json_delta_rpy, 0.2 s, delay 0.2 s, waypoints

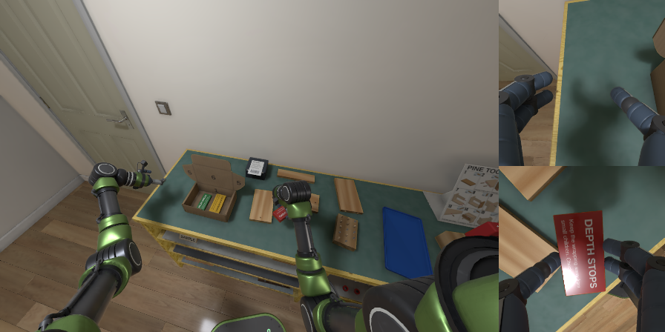R 512 -228 133, 2 -20 -98, -89 -46 8, 45, tips 0 -31 145, 12 31 146, -12 31 146. L 765 361 170, 70 -17 -69, -43 -88 -22, 65, tips 0 42 145, 12 -41 146, -12 -41 147. Base. Camera 115 -11 840, 70 -11 -71, -15 -99 0

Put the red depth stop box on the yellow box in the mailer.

{"right": {"position": {"x": 48.9, "y": 124.1, "z": 0.0}, "rotation": {"roll": 0.5, "pitch": 0.1, "yaw": 14.4}, "grip": 0.24, "thumb": {"thumb_x": 0.0, "thumb_y": 10.8, "thumb_z": -2.1}, "index": {"index_x": 0.0, "index_y": -8.2, "index_z": -1.8}, "middle": {"middle_x": 0.0, "middle_y": -8.7, "middle_z": -1.8}}, "left": {"position": {"x": -0.1, "y": -0.5, "z": 0.2}, "rotation": {"roll": -0.2, "pitch": 0.2, "yaw": 0.1}, "thumb": {"thumb_x": 0.0, "thumb_y": -0.2, "thumb_z": 0.0}, "index": {"index_x": 0.0, "index_y": -0.7, "index_z": 0.0}, "middle": {"middle_x": 0.0, "middle_y": 0.6, "middle_z": 0.0}}, "base": {"forward": 0.0, "left": 0.4, "turn_left": 0.0}}
